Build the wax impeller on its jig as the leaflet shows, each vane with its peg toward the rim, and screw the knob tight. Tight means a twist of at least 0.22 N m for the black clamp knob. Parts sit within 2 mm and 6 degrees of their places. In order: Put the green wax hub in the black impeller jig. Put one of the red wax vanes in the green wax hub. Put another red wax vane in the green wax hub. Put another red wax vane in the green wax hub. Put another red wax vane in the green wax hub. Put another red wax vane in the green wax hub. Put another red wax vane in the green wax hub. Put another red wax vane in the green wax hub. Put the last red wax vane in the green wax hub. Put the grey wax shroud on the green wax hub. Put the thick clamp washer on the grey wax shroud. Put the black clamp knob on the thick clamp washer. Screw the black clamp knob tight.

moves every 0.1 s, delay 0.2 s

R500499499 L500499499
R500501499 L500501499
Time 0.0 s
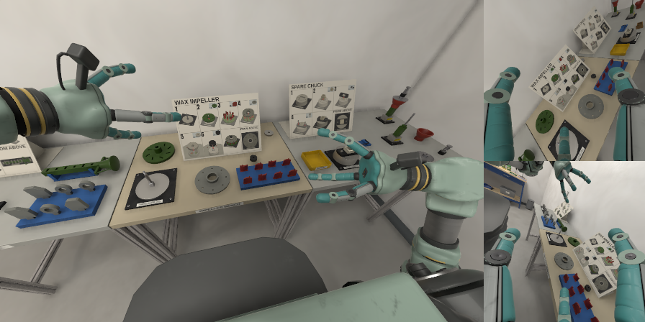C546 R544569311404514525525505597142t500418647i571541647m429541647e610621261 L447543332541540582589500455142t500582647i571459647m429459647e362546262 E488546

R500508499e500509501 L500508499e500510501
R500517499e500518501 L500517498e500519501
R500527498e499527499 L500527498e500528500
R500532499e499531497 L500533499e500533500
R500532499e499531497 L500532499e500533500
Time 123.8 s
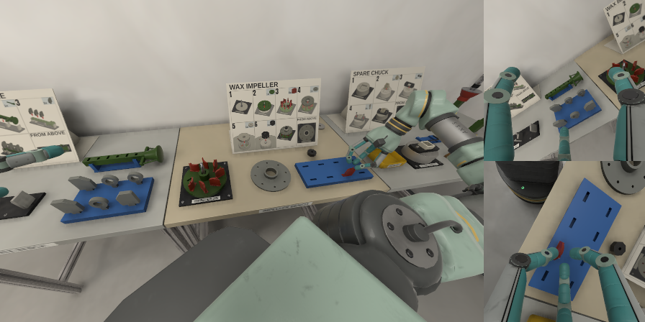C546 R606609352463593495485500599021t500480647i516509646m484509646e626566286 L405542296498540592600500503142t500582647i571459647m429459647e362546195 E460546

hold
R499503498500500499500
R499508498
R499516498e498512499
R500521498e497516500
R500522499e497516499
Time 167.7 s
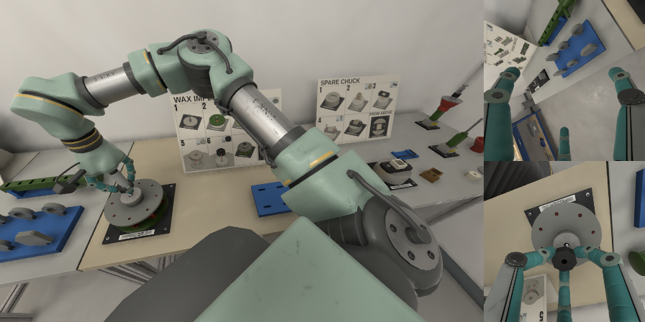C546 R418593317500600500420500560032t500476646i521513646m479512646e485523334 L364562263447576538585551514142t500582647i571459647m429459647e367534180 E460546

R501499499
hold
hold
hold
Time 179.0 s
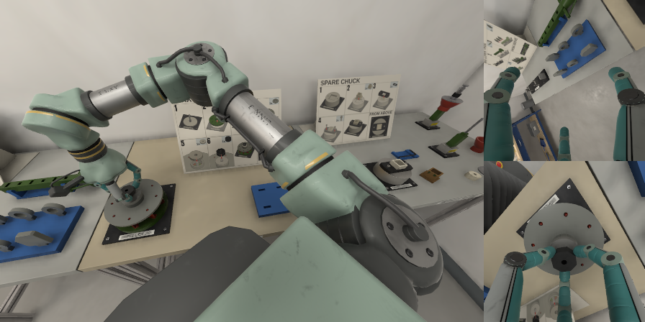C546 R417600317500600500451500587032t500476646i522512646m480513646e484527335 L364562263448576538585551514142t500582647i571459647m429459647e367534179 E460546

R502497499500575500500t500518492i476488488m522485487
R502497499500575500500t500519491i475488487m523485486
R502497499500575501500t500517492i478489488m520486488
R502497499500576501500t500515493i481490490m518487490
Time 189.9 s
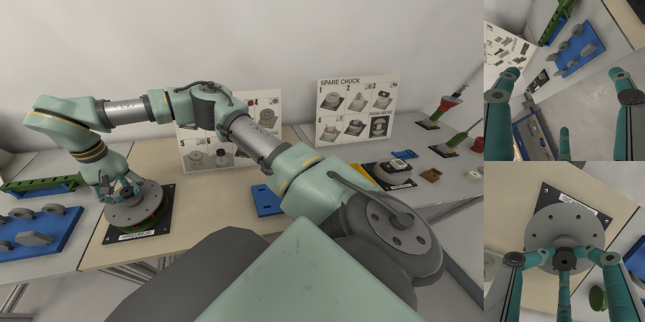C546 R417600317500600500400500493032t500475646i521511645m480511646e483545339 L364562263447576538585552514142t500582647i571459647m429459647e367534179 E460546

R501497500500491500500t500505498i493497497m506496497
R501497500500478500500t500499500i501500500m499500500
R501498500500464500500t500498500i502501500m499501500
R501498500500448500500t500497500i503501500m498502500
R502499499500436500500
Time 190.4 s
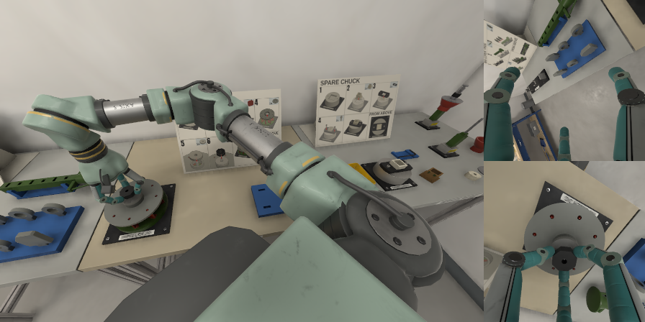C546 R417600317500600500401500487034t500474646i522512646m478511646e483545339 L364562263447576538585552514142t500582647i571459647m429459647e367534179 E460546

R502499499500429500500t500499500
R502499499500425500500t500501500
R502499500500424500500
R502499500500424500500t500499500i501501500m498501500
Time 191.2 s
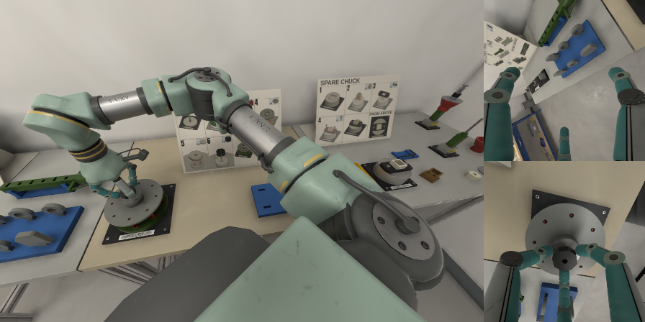C546 R417600317500600500495500400042t500471646i525514646m475514646e484537338 L364562263447576538585552514142t500582647i571459647m429459647e367534179 E460546

R502499499500424499500
R501499499500424500500
R501499500500424500500e498496497
R501498500500423500500
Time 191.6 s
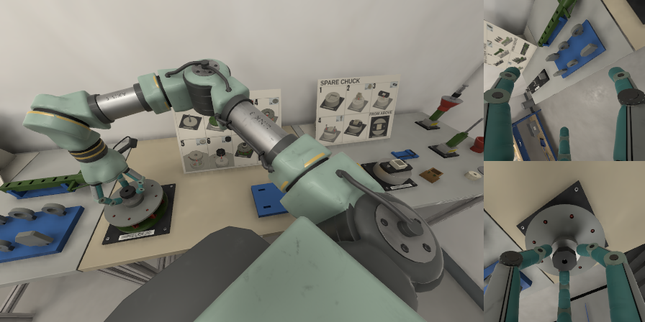C546 R417600317500600500568500427045t500469647i527515647m474515646e484534337 L364562263447576538585552514142t500582647i571459647m429459647e367534179 E460546

R502498500500423500500
R502498500501423500500
R502499500500423500500 L502498500
R502499500500423500500
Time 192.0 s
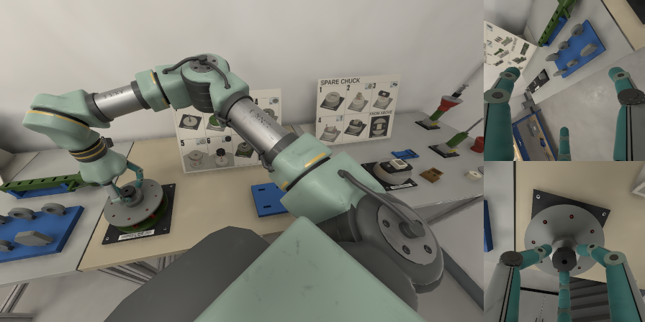C546 R417600317500600500599500488045t500469647i527515647m474515646e484531337 L364562263448576538585552514142t500582647i571459647m429459647e367534179 E460546

R501499500500424500500
R501498500500424500500
R502499500501424500500
R502499499500423500500
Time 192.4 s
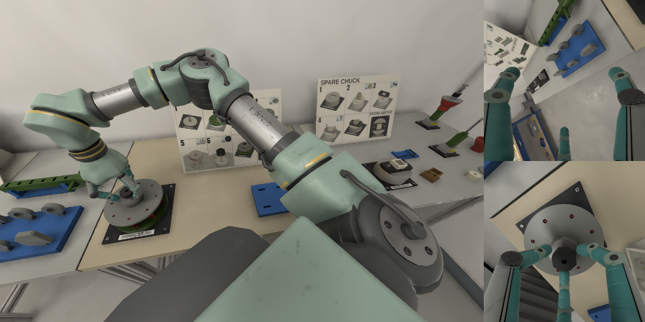C546 R417600317500600500578500563045t500469647i527515647m474515646e484529336 L364562263447576538585552514142t500582647i571459647m429459647e367534179 E460546

R502499499500423500500
R502499500500423499500
R501498500500424500500
R501498500500425500500
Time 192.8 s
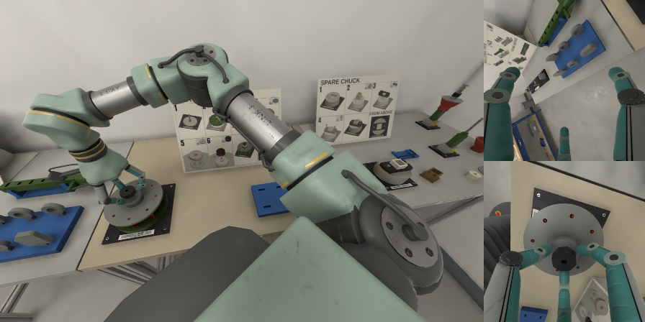C546 R417600317500600500499500600045t500469647i527515647m474515646e484527335 L364562263447576538585552514142t500582647i571459647m429459647e367534179 E460546

R501498500500430500500
R502499500501439500500
R502499500501457500500
hold
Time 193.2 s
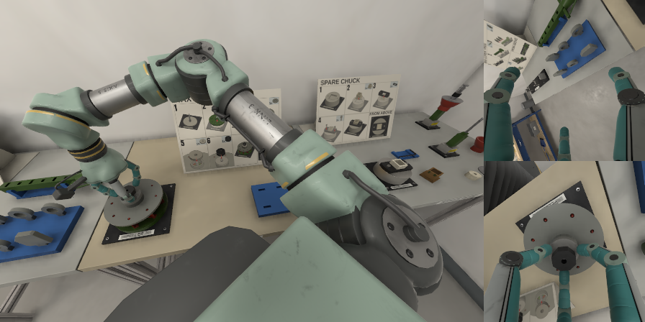C546 R417599317500600500429500570045t500469647i527515647m474515646e484526334 L364562263447576538585552514142t500582647i571459647m429459647e367534179 E460546

hold
hold
hold
hold
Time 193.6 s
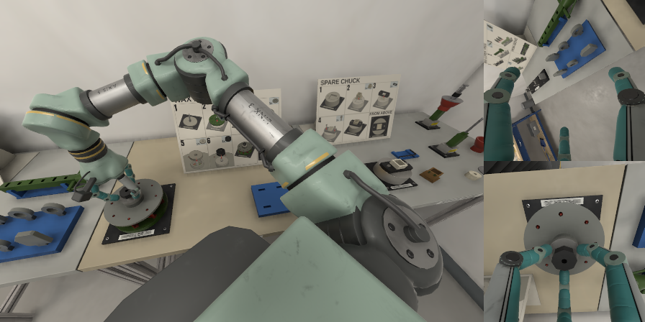C546 R417600317500600500409500541045t500469647i527515647m474515646e483525334 L364562263447576538585552514142t500582647i571459647m429459647e367534179 E460546

R502499500499504500500t500505500i496498500m503499501
R502499500499510500500t500513500i489494500m509495501
R502499500499523500500m510494501
R501499500500537500500t500501500i498499500m505497500
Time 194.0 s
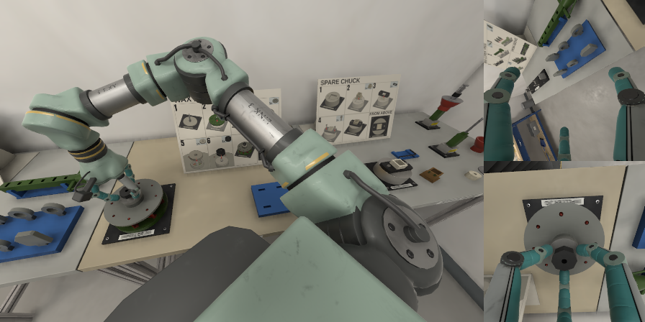C546 R417600317500600500409500541041t500472647i525514647m475515647e483525334 L364562263447576538585552514142t500582647i571459647m429459647e367534179 E460546

R501499500500552500500t500507496i493496496m506496496
R501500499500564500500t500515493i483491491m515491491
R501499499500571500500t500520491i477488488m520488488e500509503
R501499500500574500500t500519492i479489489
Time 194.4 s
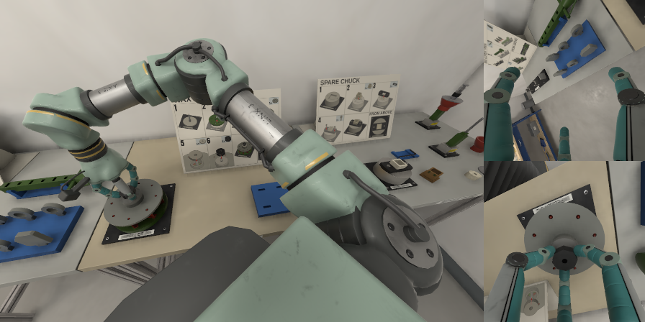C546 R417599317500600500425500566034t500475648i523512648m479513648e483526334 L364562263447576538585552514142t500582647i571459647m429459647e367534179 E460546

R501498500500576500500t500520490i476486486m523487487
R501498500500576501500t500522489i474485484m525486485
R501498500501576501500t500523488i473484483m526485484
R501498501501576500500t500523489
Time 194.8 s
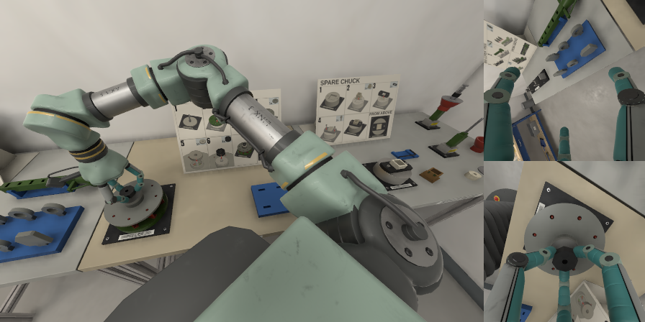C546 R417600317501600499490501599032t500477647i521512647m479512646e483528335 L364562263447576538585552514142t500582647i571459647m429459647e367534179 E460546

R501498501500577500500
R501498501500577500500
R502498501500577500500
R502498501500577500500
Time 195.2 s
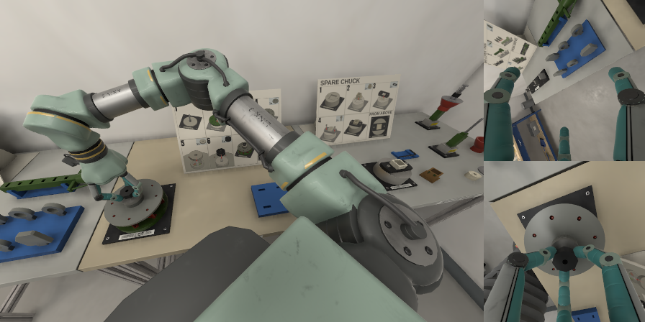C546 R417600317500600500564500577031t500477647i521512646m479512646e483530336 L364562263447576538585552514142t500582647i571459647m429459647e367534179 E460546

R502498501500576500500
R502498501500576500500
R502498500500576500500
R502498500500577500500i473483483m527486484
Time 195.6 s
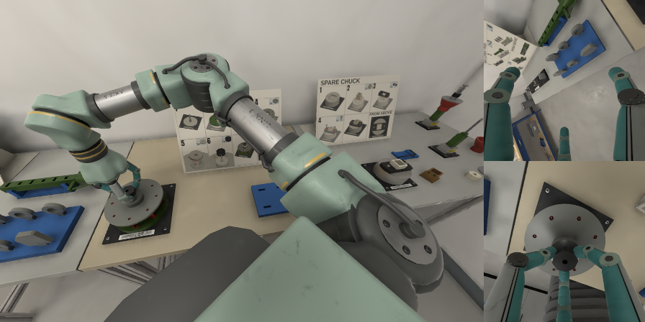C546 R417600317500600499600500498031t500477647i521512646m479512646e484532337 L364562264448576538585551514142t500582647i571459647m429459647e367534180 E460546

R502498500500577500500
R502498500500577500500
R502498500500577500500
R502498500500576500500e499514502
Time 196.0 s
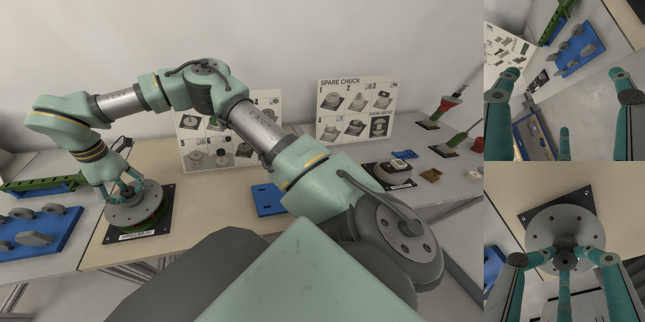C546 R417600317500600500569500427031t500477647i521512646m479512646e484534337 L364562263448576538585552514142t500582647i571459647m429459647e367534179 E460546

R502498499500576500500
R502498499500576500500
R502498499500577500500
R502498499500577500500
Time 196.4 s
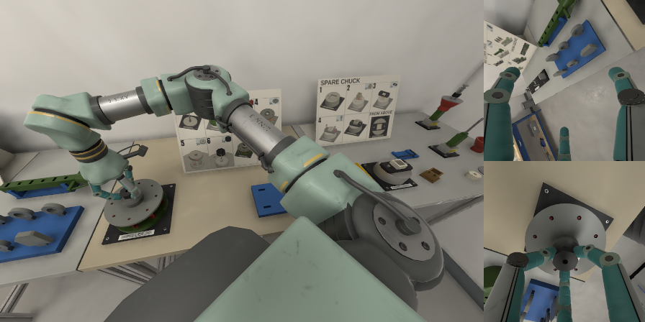C546 R417600317500600500496500400031t500477647i521512646m480512646e484537338 L364562263447576538585552514142t500582647i571459647m429459647e367534179 E460546

R502498499500577500500
R502498499500575501500
R501498499500570501500
R501498499500560501500
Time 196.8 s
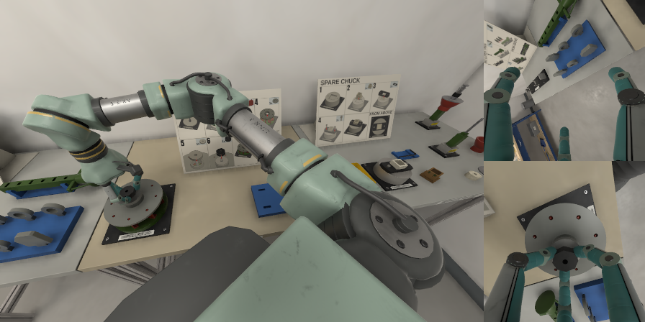C546 R417600317501600500425500433031t500477647i521512646m480512646e484540338 L364562263447576538585552514142t500582647i571459647m429459647e367534179 E460546

R501498499499542500500
R501498499499524500500
hold
hold
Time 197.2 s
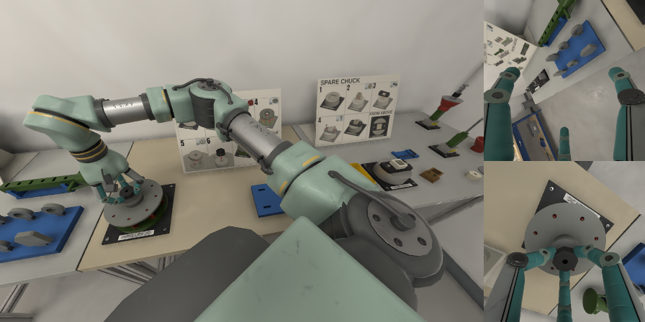C546 R417600317500600500401500487031t500477647i521512646m480512646e483544339 L364562263447576538585552514142t500582647i571459647m429459647e367534179 E460546

hold
hold
R501498499500497501500t500517492i479487488m520489489
R501498499500492501500t500506498i492495497m507496497
R501498499500479501500t500499500i501500500m499500500
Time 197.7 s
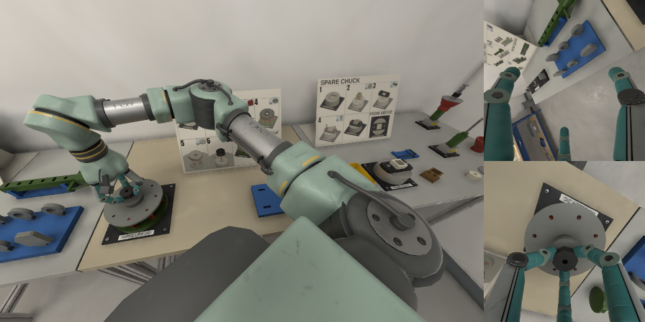C546 R417600317501600499400501493031t500477647i521512646m480512646e483544339 L364562263447576538585552514142t500582647i571459647m429459647e367534179 E460546

R501498499501464500500t500498500i502501500m499501500
R501498499501447500500t500498500i503501500m498502500
R501498499501435500500t500497500i504502500m498503500
R502499500500428500500t500494500i504502500m496504500
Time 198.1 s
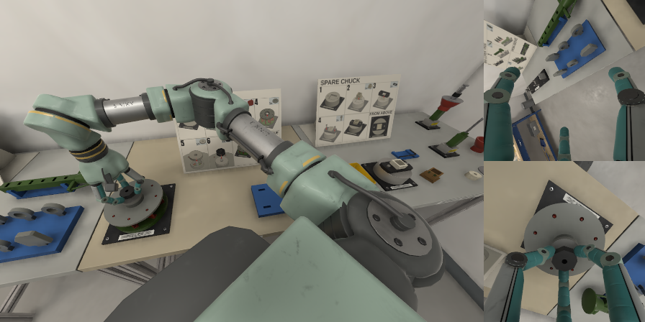C546 R417600317500600499403500477036t500474647i523513647m477512647e484543339 L364562263447576538585552514142t500582647i571459647m429459647e367534179 E460546

R502499500500426500500t500496499m497502500
R502499500500424500500i501501500
R502498500500424500500
R502499500500423500500
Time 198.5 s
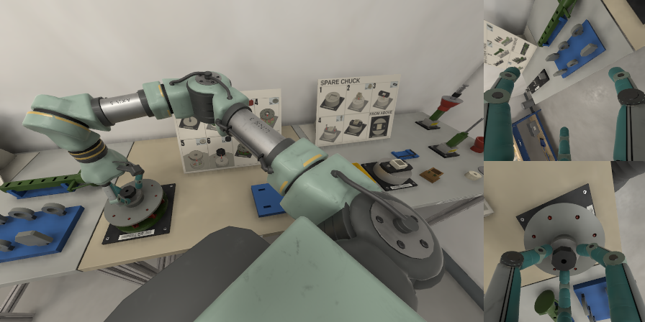C546 R417600317500600500440500420045t500469647i527515647m474516647e484539338 L364562263447576538585552514142t500582647i571459647m429459647e367534179 E460546

R501499500500424500500
R501499500500424500500
R501499500500424500500
R501498500500423500500
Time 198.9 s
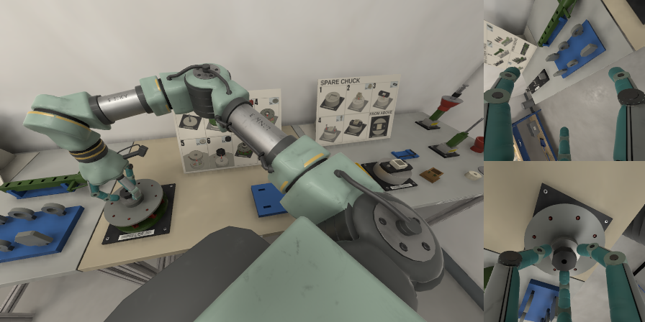C546 R417600317500600500515500401046t500469646i527515647m473516647e484536338 L364562263447576538585552514142t500582647i571459647m429459647e367534179 E460546

R502498500500423500500
R502498499500423500500
R502499500500423500500
R502499499500424500500
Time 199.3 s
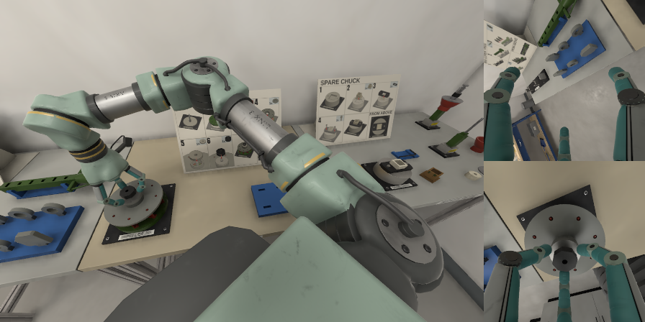C546 R417600317500600500581499442046t500469646i527515647m473516647e484533337 L364562263447576538585552514142t500582647i571459647m429459647e367534179 E460546

R502499500500424500500
R502499500500424500500e499499499
R501498500500423501500
R502499500500423500500
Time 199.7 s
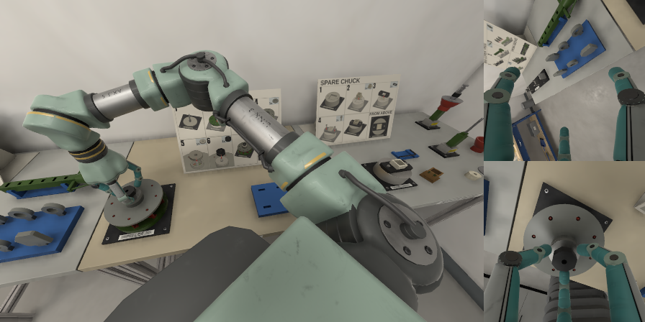C546 R417600317501600500598499518046t500469646i527515647m473516647e483530336 L364562263447576538585552514142t500582647i571459647m429459647e367534179 E460546

R502499500500423500500
R502499500500423500500
R501498499500424500500
R501498500500424500500
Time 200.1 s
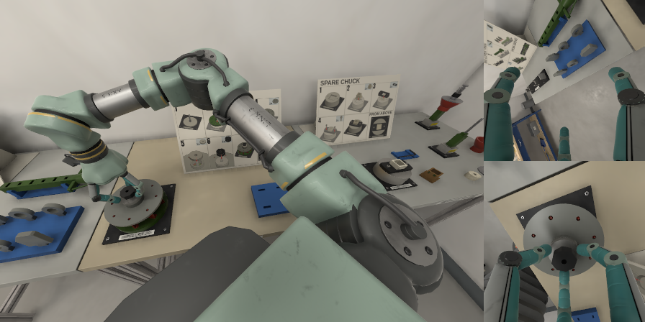C546 R417600317500600500556500583046t500469646i527515647m473516647e484529336 L364562263447576538585552514142t500582647i571459647m429459647e367534179 E460546

R502499500500424500500
R502499500500423500500
R502499500500424500500
R501498500500430500500
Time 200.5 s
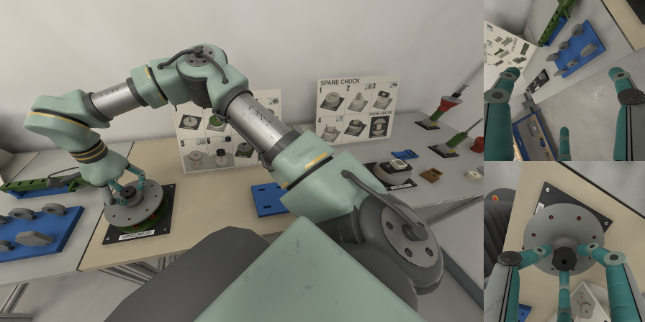C546 R417600317500600500489500599046t500469646i527515647m473516647e483528335 L364562263447576538585552514142t500582647i571459647m429459647e367534179 E460546

R501498500500439500500
R501499500500458500500
R502499500500476500500
hold
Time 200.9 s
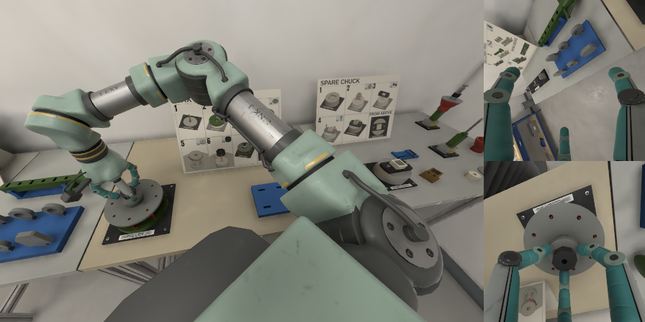C546 R417600317500600500418500558046t500469646i527515647m473516647e483526335 L364562263447576538585552514142t500582647i571459647m429459647e367534179 E460546

hold
hold
hold
R501498499500504500500t500503500i496498500m504498500
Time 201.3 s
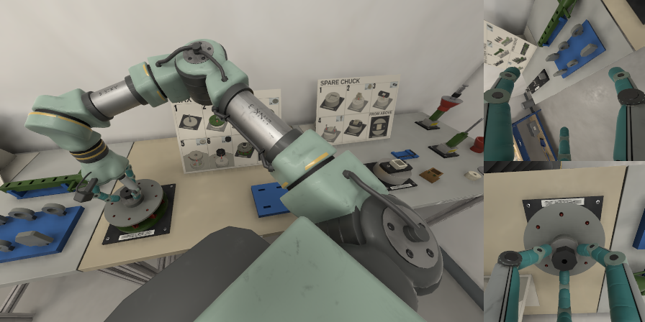C546 R417600317500600500408500539046t500469646i527515647m473516647e483526335 L364562263447576538585552514142t500582647i571459647m429459647e367534179 E460546

R501498499500509500500t500511500i489494500m511494500
R501498499500522500500t500511500m511494500
R501499499500536500500t500501500i497498499m503498499
R502499499500551500500t500507496i488493493m512492493
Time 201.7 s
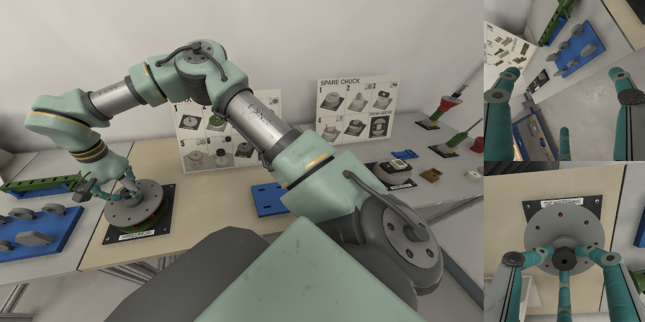C546 R417600317500600500409500542038t500473646i523513647m477514647e483526334 L364562263447576538585552514142t500582647i571459647m429459647e367534179 E460546

R502500499500562500500t500515492i478488487m521487487
R502499499500569501500t500520490i474486483m526484483
R502498499500573501500t500519491i475486485
R502498499500575501500m524484485e498509502
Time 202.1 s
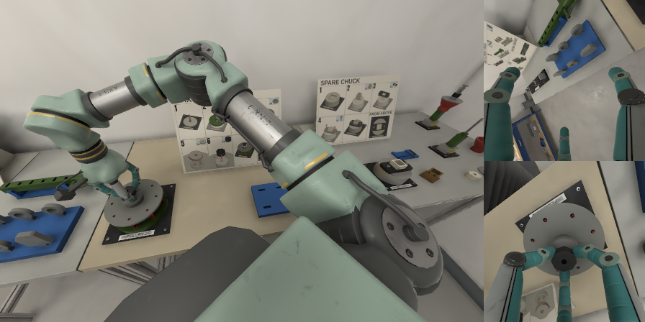C546 R417600317501600500443500582032t500476646i521512646m479513646e483527334 L364562263448576538585551514142t500582647i571459647m429459647e367534179 E460546

R502498499500575500500
R501498499500575500500
R501498499500575500500
R501498499500575501500
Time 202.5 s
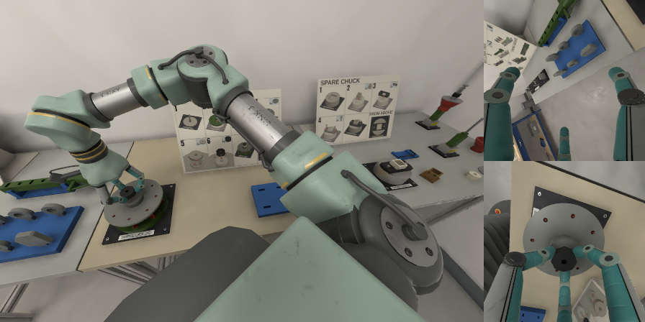C546 R417600317500600500517500599031t500476646i520512646m480513646e484528335 L364562263447576538585552514142t500582647i571459647m429459647e367534179 E460546

R501498499500574501500
R501498499500568501500
R501498499500561500500
R501498499500553500500
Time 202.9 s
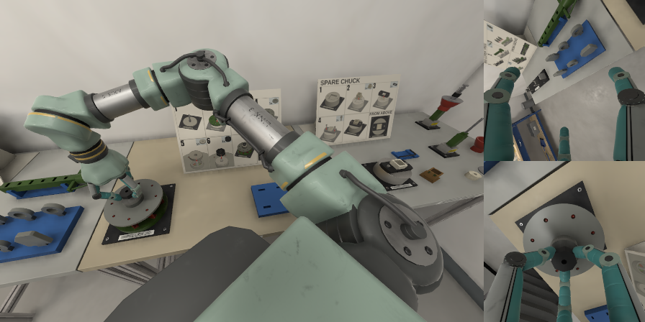C546 R417600317500600500581500559031t500476646i520512646m480513646e483530336 L364562263447576538585552514142t500582647i571459647m429459647e367534179 E460546

R501498499500547500500
R501498500500543501500
R501498500500541501500i475487485m523483485
R501497500500540500500
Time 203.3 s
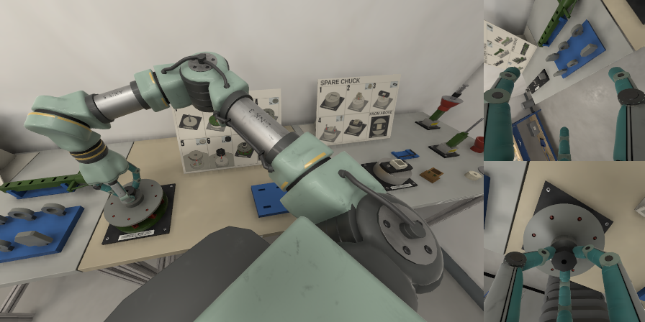C546 R417600317500600500600500506031t500476646i521512646m480513646e484531336 L364562263447576538585552514142t500582647i571459647m429459647e367534179 E460546

R501497500500540500500
R501497500500540500500
R501497500500540500500
R501497500500540500500
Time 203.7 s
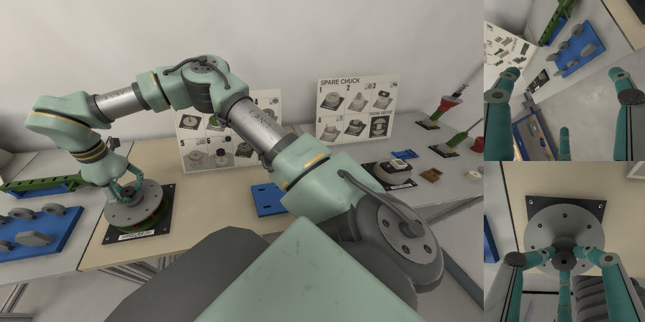C546 R417600317500600500594500465031t500476646i520512646m480513646e484532337 L364562263447576538585552514142t500582647i571459647m429459647e367534179 E460546

R501497500500540500500
R501497500500541500500
R501497500500541500500
R501497500500541500500m522481485e498510501
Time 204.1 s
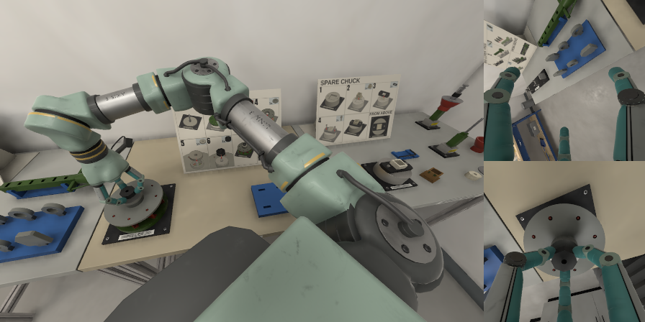C546 R417600317500600499572499430031t500476646i521511646m480513646e484533337 L364562263447576538585552514142t500582647i571459647m429459647e367534179 E460546

R501497500501539501500
R501497500501533500500
R501497500500525500500
R502497500500519500500
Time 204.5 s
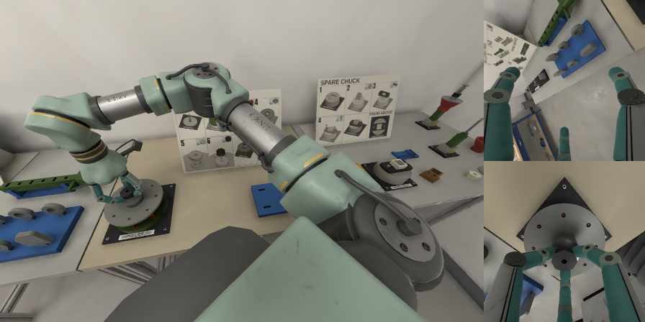C546 R417601317500600500537500407032t500476646i521511646m480514646e484535338 L364562263447576538585552514142t500582647i571459647m429459647e367534179 E460546

R502497500500516500500i473489485m521480485
R502497500500515500500
R502497500500514500500
R502497500500514500500i473490485m520479485
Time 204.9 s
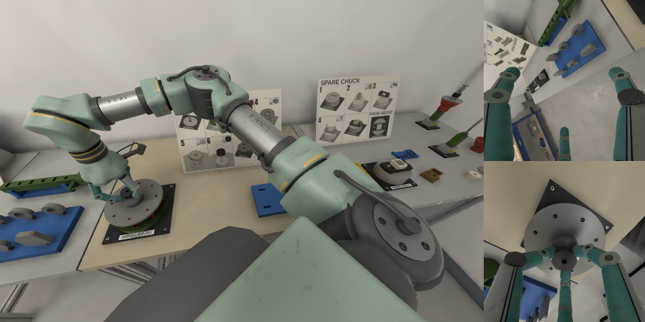C546 R417601317500600500517500402032t500476646i522510646m481514646e484537338 L364562263448576538585551514142t500582647i571459647m429459647e367534179 E460546

R502497500500514501500
R502497500500514501500
R502499500500500500500
Ri472491485m519478485
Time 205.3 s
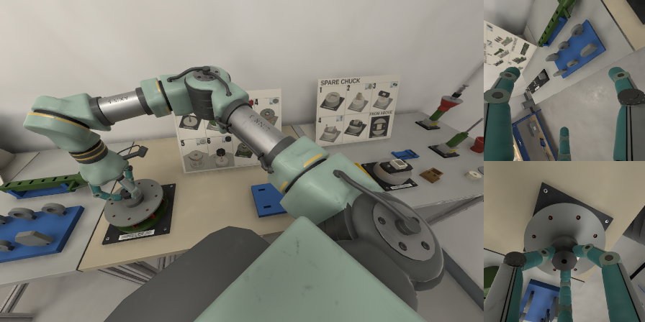C546 R417601317500600500504500400032t500476646i522510646m481514646e484537338 L364562263448576538585551514142t500582647i571459647m429459647e367534179 E460546

hold
hold
hold
Rt500517492i476490488m521483487
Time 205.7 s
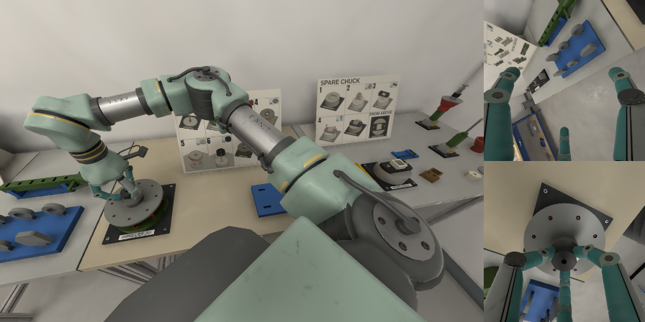C546 R417601317500600500506500400031t500476646i521511646m480513646e484537338 L364562263447576538585552514142t500582647i571459647m429459647e367534179 E460546

Rt500508497i488496495m509491495
Rt500499500i501500500m499500500
R501497500t500498500i501501500m498500500
R501492500t500497500i502501500m498501500
R502484500t500497500i502502500m497501500
